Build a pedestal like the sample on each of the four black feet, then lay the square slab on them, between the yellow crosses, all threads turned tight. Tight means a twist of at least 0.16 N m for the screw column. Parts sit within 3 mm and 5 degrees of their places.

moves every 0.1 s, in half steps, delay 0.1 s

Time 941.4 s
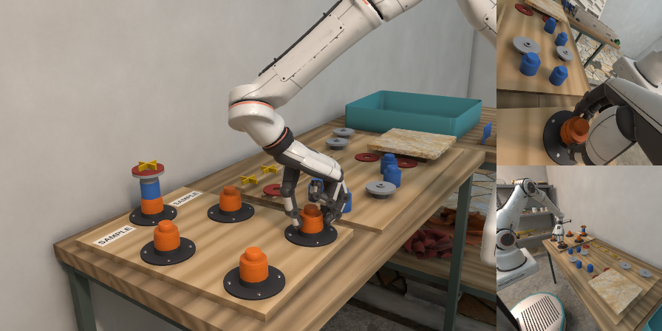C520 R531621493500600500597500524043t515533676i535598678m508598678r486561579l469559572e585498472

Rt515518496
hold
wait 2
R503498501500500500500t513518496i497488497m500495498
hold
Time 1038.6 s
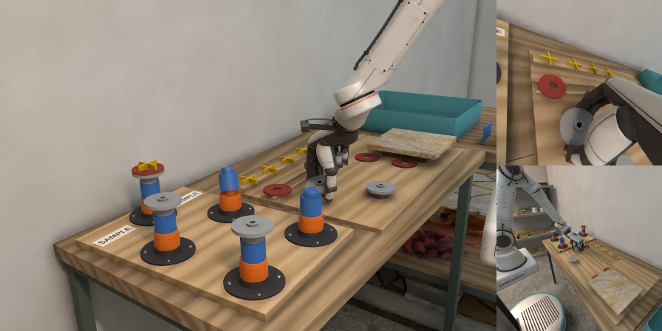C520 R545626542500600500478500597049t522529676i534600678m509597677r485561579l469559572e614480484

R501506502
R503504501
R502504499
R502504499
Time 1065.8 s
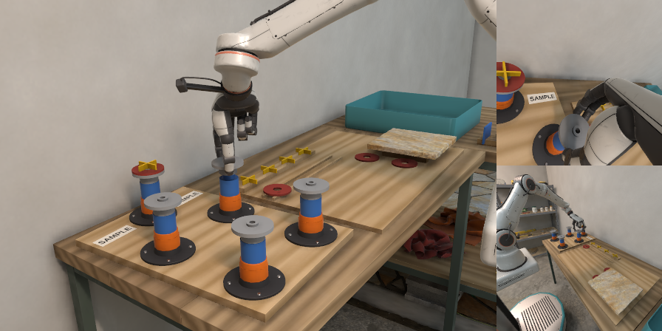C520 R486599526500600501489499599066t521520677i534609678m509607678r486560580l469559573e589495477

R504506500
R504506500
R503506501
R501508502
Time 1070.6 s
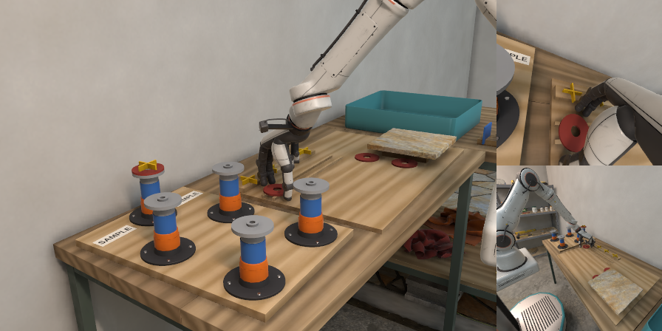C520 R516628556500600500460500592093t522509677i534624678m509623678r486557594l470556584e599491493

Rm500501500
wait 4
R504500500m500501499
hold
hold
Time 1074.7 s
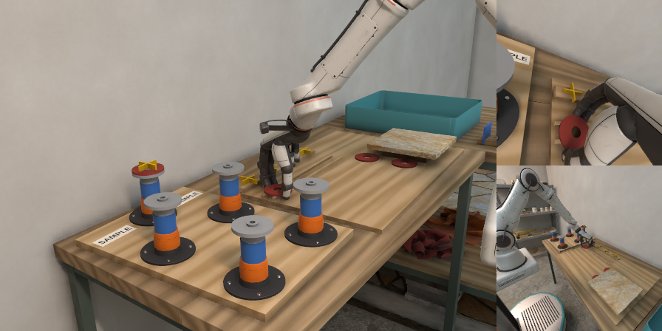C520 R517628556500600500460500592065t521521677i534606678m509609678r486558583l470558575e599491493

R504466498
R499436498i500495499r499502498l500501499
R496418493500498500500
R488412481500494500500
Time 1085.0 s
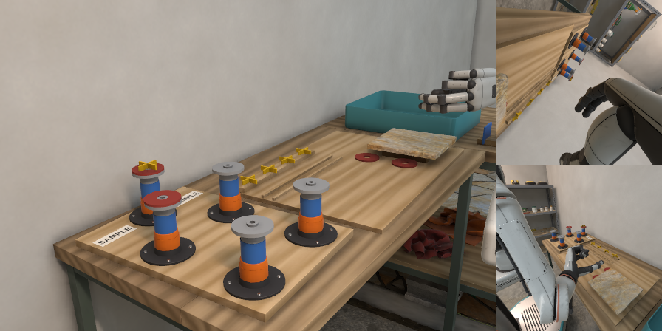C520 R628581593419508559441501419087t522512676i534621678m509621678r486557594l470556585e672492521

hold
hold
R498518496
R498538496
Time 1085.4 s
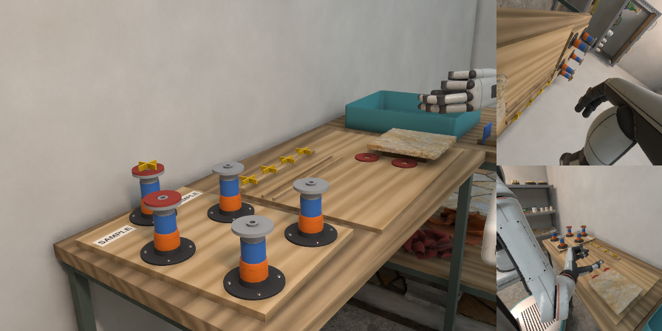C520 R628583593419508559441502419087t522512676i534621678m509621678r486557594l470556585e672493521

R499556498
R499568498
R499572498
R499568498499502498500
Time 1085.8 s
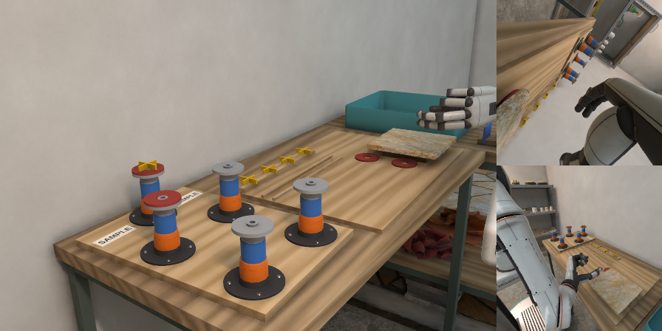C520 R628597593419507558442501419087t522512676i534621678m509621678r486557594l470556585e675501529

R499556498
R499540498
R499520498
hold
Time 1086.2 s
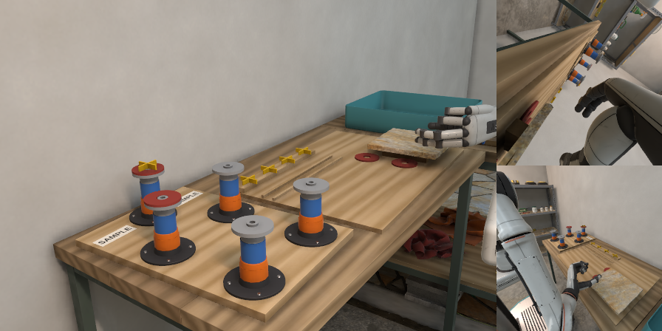C520 R628606593419507559441501419087t522512676i534621678m509621678r486557594l470556585e677507533

hold
hold
hold
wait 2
R499498498
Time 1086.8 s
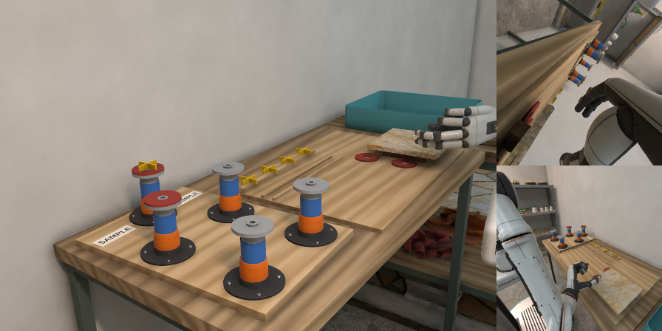C520 R628606593420508559441501419087t522512676i534621678m509621678r486557594l470556585e677507533

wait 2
R499480498
R499458498
R499440498
R499430498
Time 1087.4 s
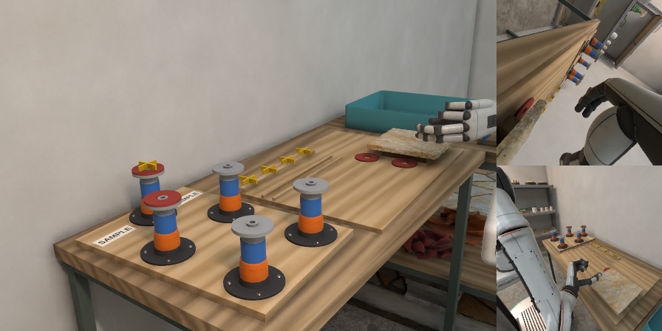C520 R628598593420508559441501420087t522512676i534621678m509621678r486557594l470556585e675502529

R499426498
R499430498
R499444498
R497458499
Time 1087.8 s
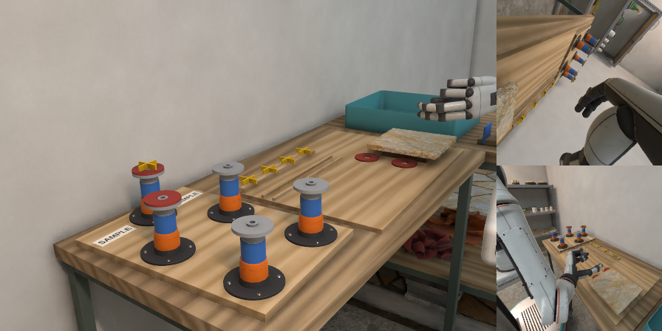C520 R628584593420509559441502420087t522512676i534621678m509621678r486557594l470556585e672493521

R497478499
hold
R499498498
hold
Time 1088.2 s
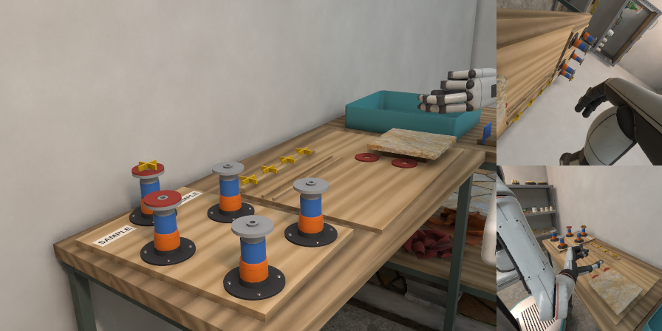C520 R628581593420508559441501419087t522512676i534621678m509621678r486557594l470556585e671492520

hold
Rt523513502i501514499m500506501r500500502
Rt559542492i502537492m499526502r499500524l500499509
Rt576575469i503563476m499560493r494538568l495510541
Rt553598444i503564465m497580474r487611565l481556562
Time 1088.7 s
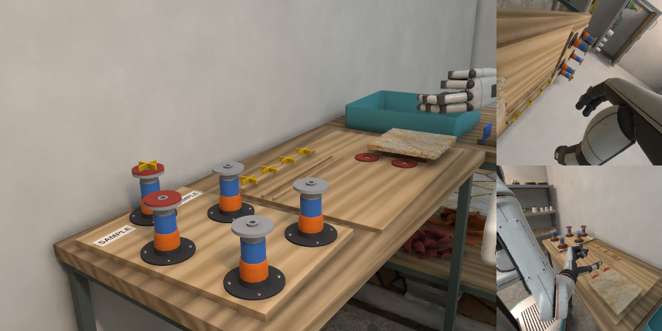C520 R628581593420508559441501419084t564536676i535646674m509638680r486555609l470555590e671492520

Rt498599434i501539475m498566466r491639523l470607534
Rt476565456i500515487r495609478l477606495
Rt483526482i500507493m499506495r502535482l492551485
Rt494502501i501500500m499485513r501504496l500514489
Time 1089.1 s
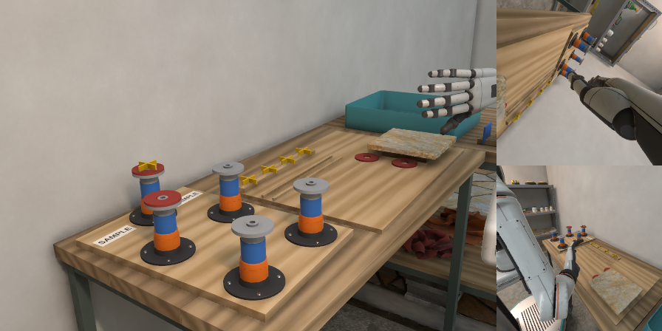C520 R628581593420508559441501419039t584645606i537698644m507714648r475697647l442664632e671492520

Rt496487515i503489510m500425533r502459523l501490507
Rt484479523i503468525m501362498r506390510l511440516
Rt472472522i503463525m501367438r509363454l524393485
Rt470478513i501472517m501421417r508403417l523403444
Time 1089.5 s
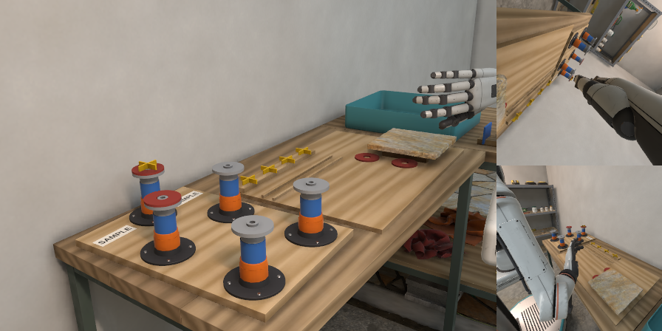C520 R628581593420508559441501419000t572629626i540679660m507601671r480616670l448627647e671492520

Rt479490504i500485508r504467430l521453435
Rt491495501i500493503l508494464
Rt499497501m500501491l500502489
R497498504t500496501r500502495l500501494
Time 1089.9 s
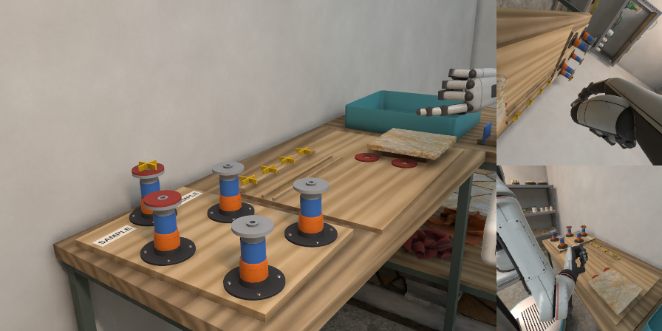C520 R628581593420508559441501419000t546614634i541657672m508556597r486552588l469552583e672492520

R495494521505496497500
R490490538510490493500t499499500
R484484539516482488500l500500499
R478478529523476484500
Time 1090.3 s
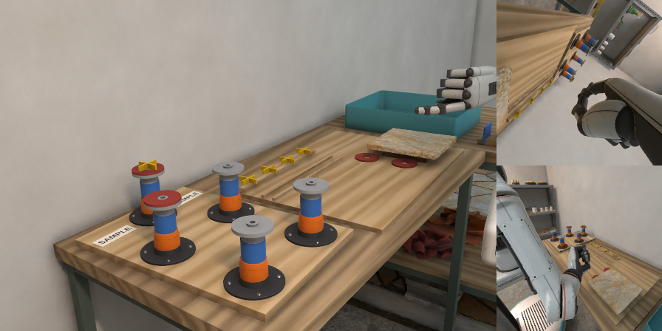C520 R626580599417508555446508416000t546611635i541656672m508557591r486554584l469553578e670494523

R476472519529472481500
R474472515529470481500
R474474515528470484500
R473478513529468486500
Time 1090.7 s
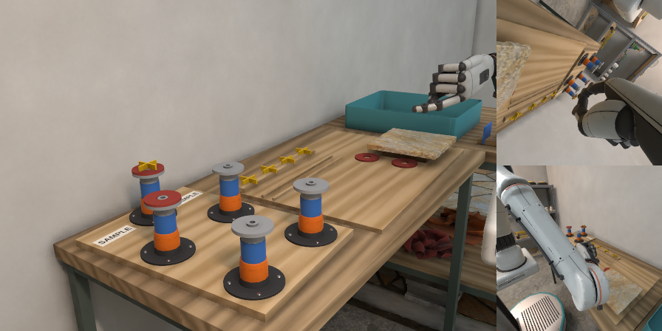C520 R621575602408511537468532411000t546611634i541656672m508557591r486554584l469553578e665494525

R476482510523472488500
R478484509521476492500
R477484507523472493500
R473484504527466491500
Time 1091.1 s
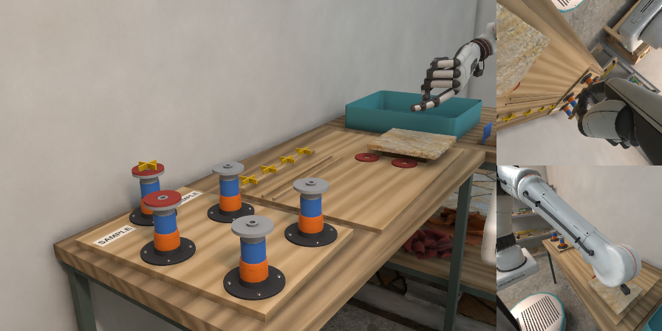C520 R616571604403513518490549414000t546611634i541656672m508557591r486554584l469553578e661496528

R470482503527464491500
R473486500527464491500
R476490496526462494500
R475490495526460494500
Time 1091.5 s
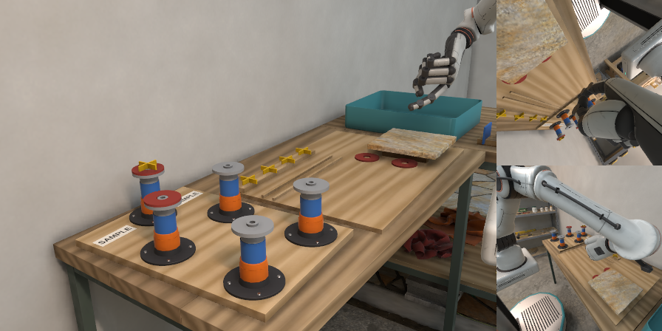C520 R610568604402519494517566427000t546611634i541656672m508557591r486554584l469553578e655498531

R477494494526460494500
R479496490525458497500
R480498487523458497500
R482500486523458497500
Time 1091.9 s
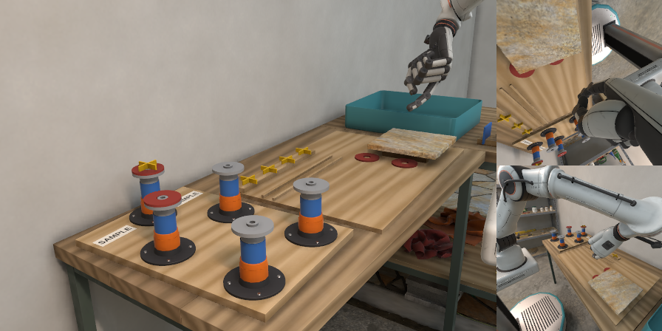C520 R606568601409526467540577450000t546611634i541656672m508557591r486554584l469553578e649501534

R486502485521456498500
R488504484520456499500
R489506483520456499500
R491506482520456499500
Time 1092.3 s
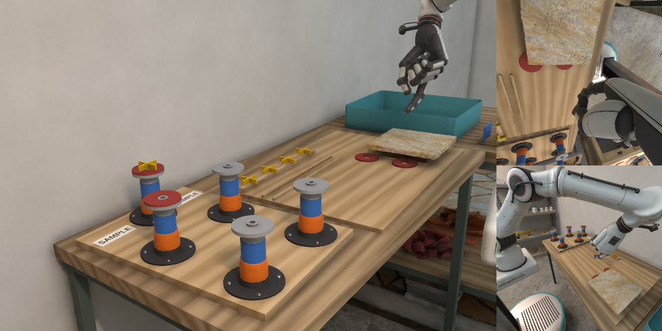C520 R604569597425534443553582479000t546611634i541656672m508557591r486554584l469553578e643501534

R495506485517460498500
R497510486513464500500
R499512485513462500500
R500512482515456499500
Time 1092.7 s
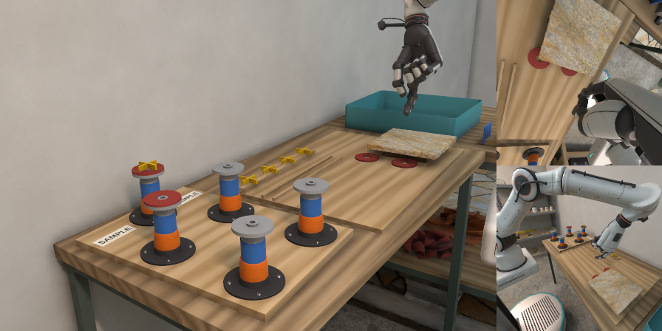C520 R604572593445541427555583506000t546611634i541656672m508557591r486554584l469553578e638500533

R502510481515454499500
R505510482513454500500
R503504487509472500500
R501500493504492500500
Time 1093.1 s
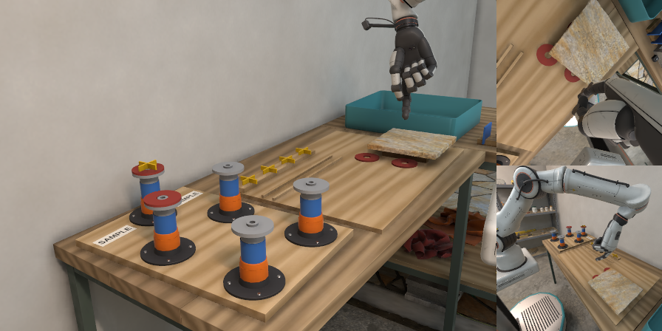C520 R606575589472549417549582531000t546611634i541656672m508557591r486554584l469553578e634498529

hold
hold
hold
hold
hold
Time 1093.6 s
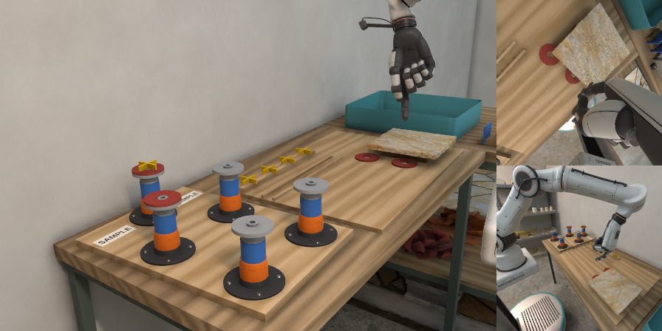C520 R606575589472550418548581533000t546611634i541656672m508557591r486554584l469553578e634497529

R503498496
hold
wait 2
R503504492504478500500
R506512486511456499500
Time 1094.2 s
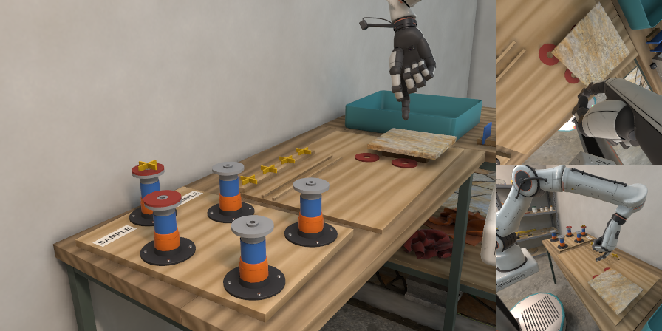C520 R607576589474550417548581534000t546611634i541656672m508557591r486554584l469553578e634497528

R507514483513448498500
R513514485511448499500
R513514487511448499500
R513514489510450497500
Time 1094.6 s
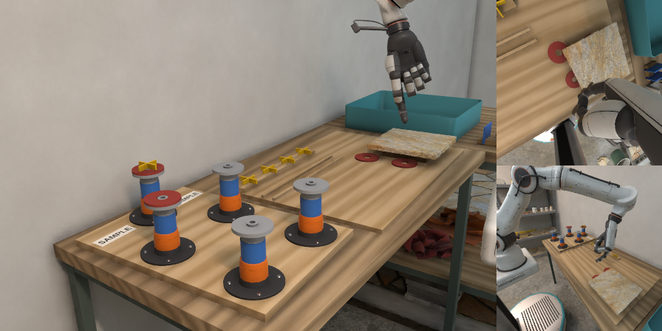C520 R610579586507556418530578555000t546611634i541656672m508557591r486554584l469553578e631493523

R513512491510448497500
R514512493508448498500
R515514495507448496500
R513514496507448496500
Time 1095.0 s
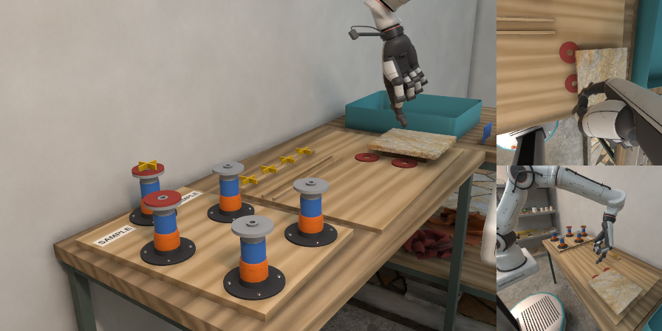C520 R615583586539560430506574567000t546611634i541656672m508557591r486554584l469553578e629488516

R512512496505456497500
R511512499505462497500
R512512501505458497500
R512512501504450496500
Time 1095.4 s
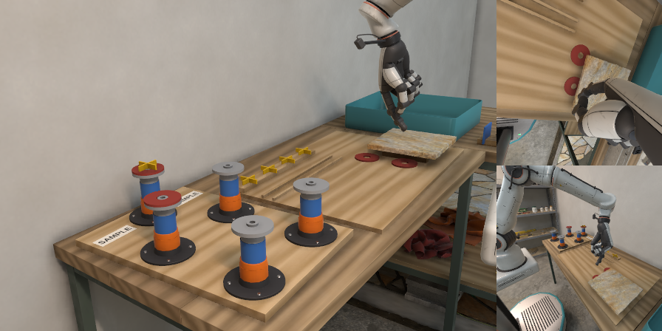C520 R619586587562561450485572568000t546611634i541656672m508557591r486554584l469553578e629485511

R513510503504448494500
R513512503505448493500
R510512506505448493500
R509510505503446492500
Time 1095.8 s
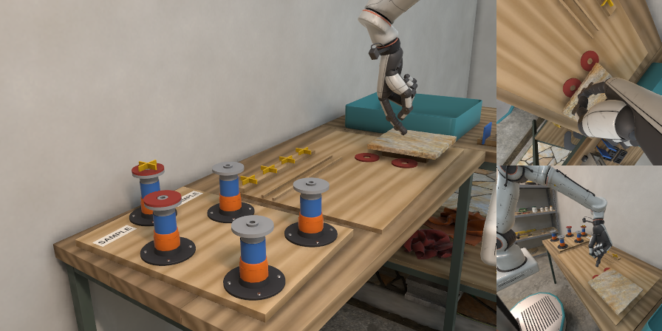C520 R622589590579558479463572559000t546611634i541656672m508557591r486554584l469553578e629481504

R508510507503446492500
R505510506505448491500
R504510507504448489500
R502510508504448489500
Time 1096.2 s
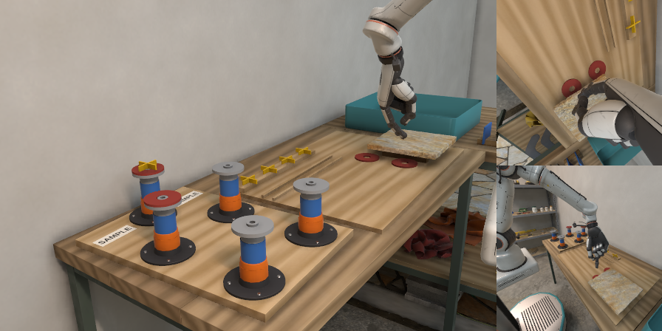C520 R624592594585551515448574542000t546611634i541656672m508557591r486554584l469553578e631478497

R500510509503448487500
R501510506503450487500
R501510506504454489500
R498510505503462492500
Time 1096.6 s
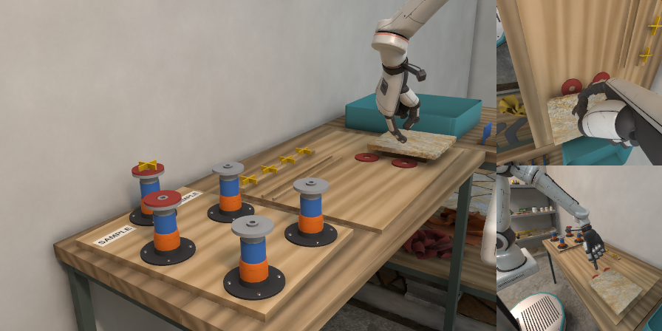C520 R623594598577542548443579521000t546611634i541656672m508557591r486554584l469553578e634476492

R497518504502466490500
R497522504502468490500
R498514501502480495500
hold
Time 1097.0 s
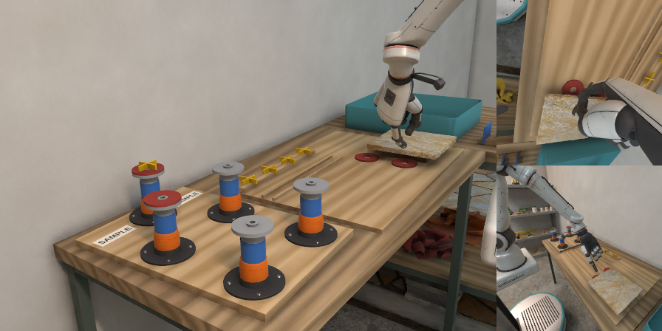C520 R622597600565536566445583508000t546611634i541656672m508557591r486554584l469553578e634475492

hold
hold
hold
hold
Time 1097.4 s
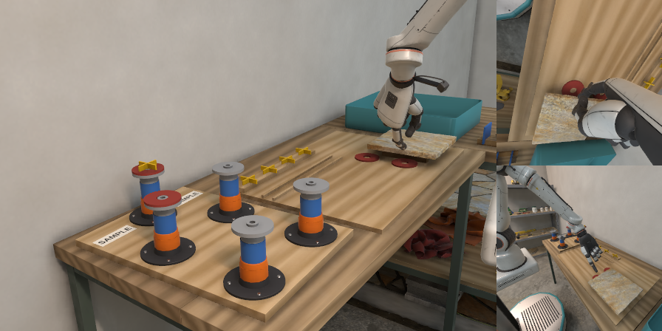C520 R622597600565536567445583508000t546611634i541656672m508557591r486554584l469553578e634475492

R503500501
hold
hold
hold
R495508489
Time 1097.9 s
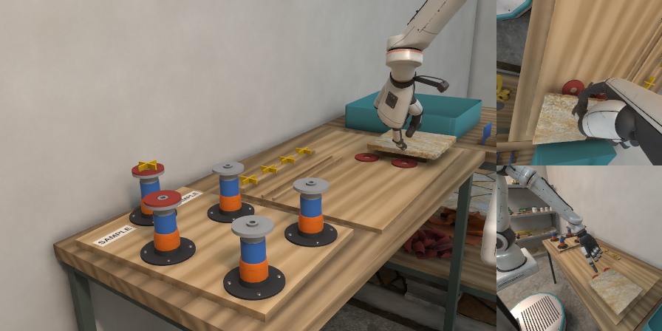C520 R622598600565536567445583508000t546611634i541656672m508557591r486554584l469553578e634475492

R491518482
R498530492
R509534509
R515534517
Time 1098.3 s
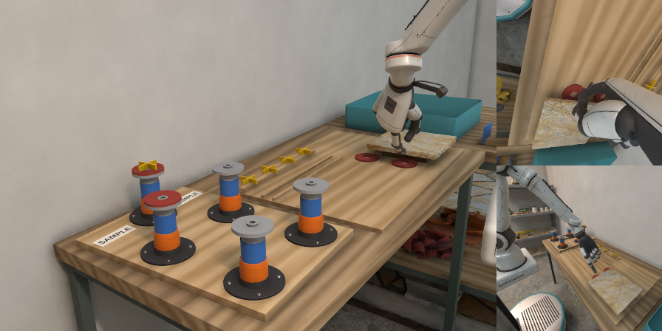C520 R621602599565536567445583508000t546611634i541656672m508557591r486554584l469553578e632477495

R514524515
R508512507498498501500
hold
hold
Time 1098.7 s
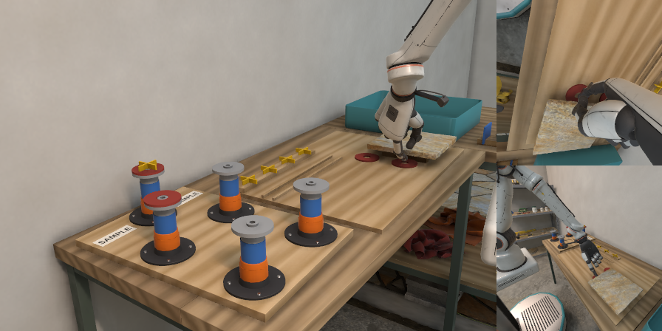C520 R623607602565537567445583507000t546611634i541656672m508557591r486554584l469553578e631478498

hold
R502500499
R504502503
R505504506
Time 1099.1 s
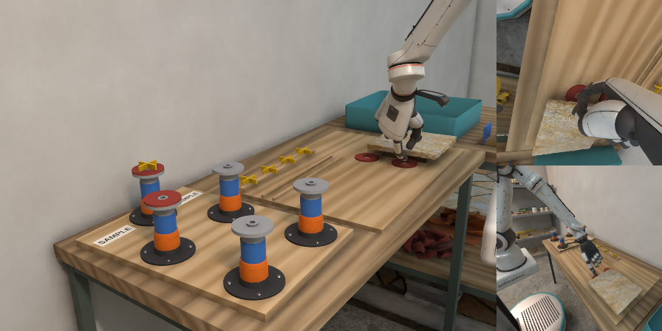C520 R624607602564537567445583507000t546611634i541656672m508557591r486554584l469553578e631478498

R506504508
R507504505
R507504505
R504504504
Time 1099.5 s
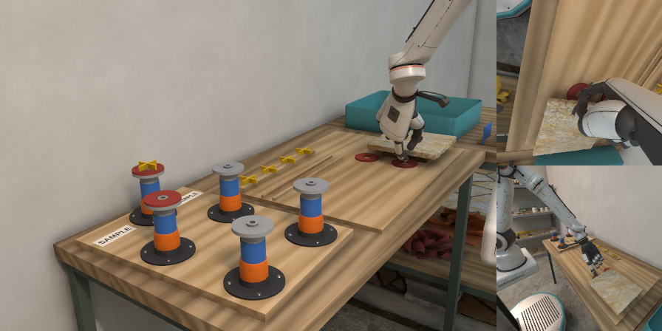C520 R625609604564537567445583507000t546611634i541656672m508557591r486554584l469553578e631479500

R501504502
R500504500
R499504498
R501504497
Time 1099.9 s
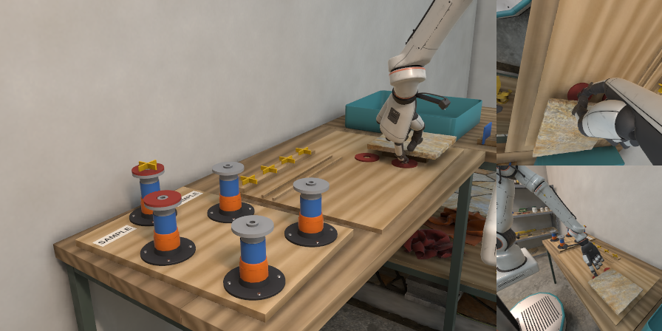C520 R625610604564537567445583507000t546611634i541655672m508557591r486554584l469553578e631479501

R501504497i500501500
R502498499
hold
Ri500503499
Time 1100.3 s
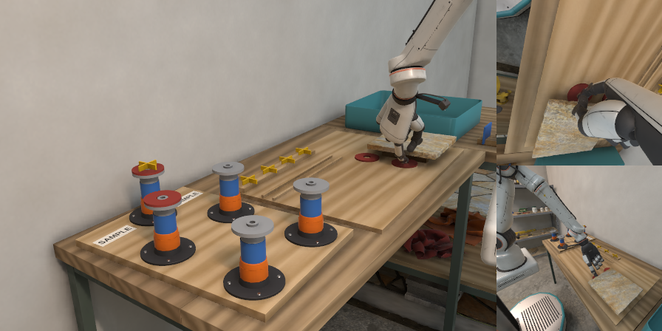C520 R625610604564537567445583507000t546611634i541655673m508557591r486554584l469553578e631479501

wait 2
Ri501503499
hold
R496500491502502499500
R487500482i501503499
R481500476i501504499
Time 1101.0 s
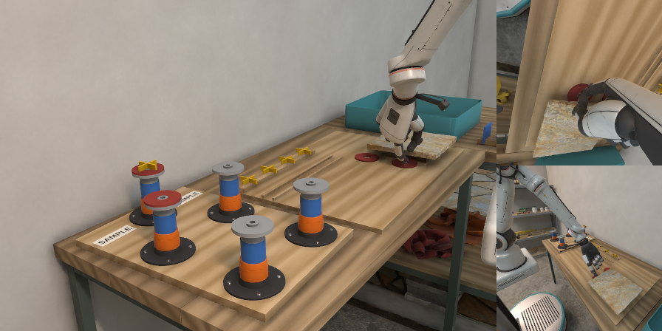C520 R624610602565536567445583508000t546611634i541655673m508557591r486554584l469553578e630479500

R481500471
R481502471i501504498
R480502472i501505498
R480500474
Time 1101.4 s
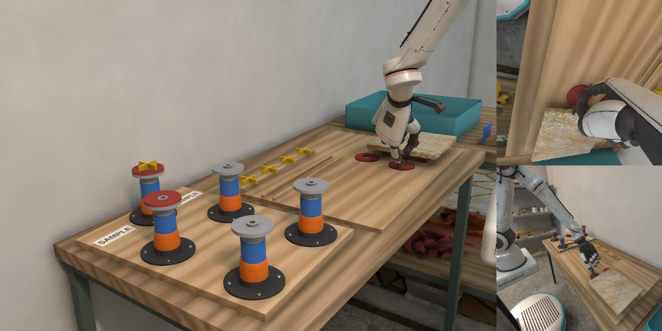C520 R619610597565536567445583508000t546611634i540654673m508557591r486554584l469553578e629479498

R482500473i502506498
R488498481i502505497
R496494493i502506497
R498484496i502505497
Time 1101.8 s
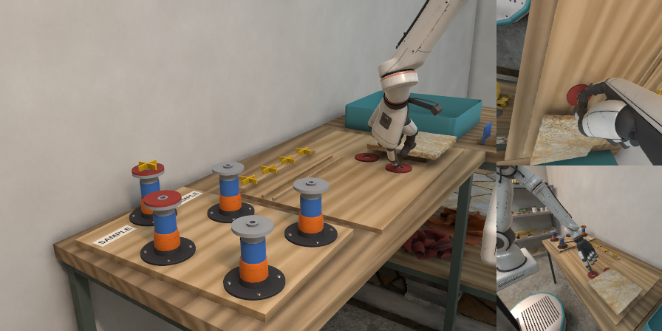C520 R617609593565536567445583508000t546611634i541658671m508557591r486554584l469553578e629478496

R494470492
R490454485i500498501
R488440481i499496502
R490452485
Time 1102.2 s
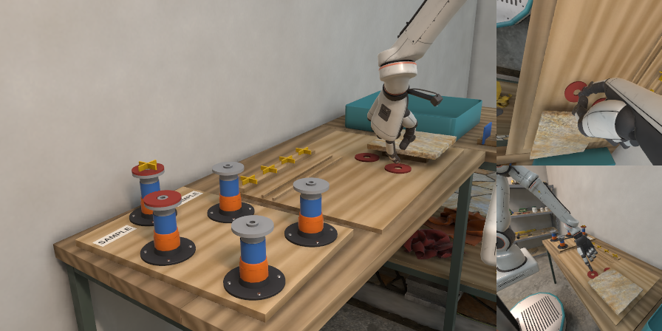C520 R615600591565536567445583508000t546611634i542659671m508557591r486554584l469553578e633475489

R496480493
hold
hold
R489496523
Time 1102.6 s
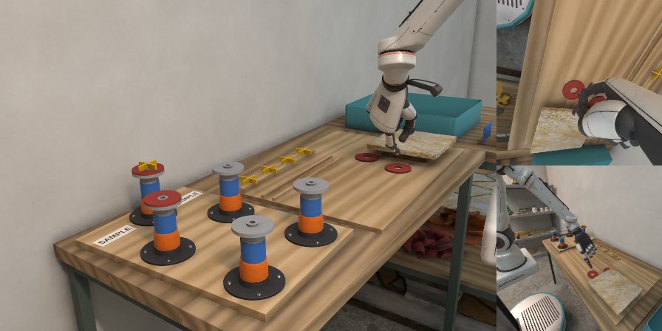C520 R614598590565536567445583508000t546611634i541657672m508557591r486554584l469553578e633474487

R477492547497500504500
R468496571490500507500
R466498588486500512500
R466500593483500515500
